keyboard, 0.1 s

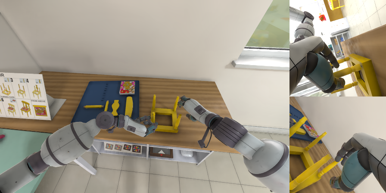R 223 531 407, -1 82 57, -52 -49 70, 46, tips 22 25 153, 30 91 154, 5 91 154. L 40 583 370, 68 34 65, -69 0 72, 19, tips 22 -31 153, 23 -85 154, 9 -56 90. Base. Head 6 46. Camera 685, 0 72 69, 100 0 0

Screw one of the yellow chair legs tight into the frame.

L> a4 r1 s3 x1 middle 0 1 1
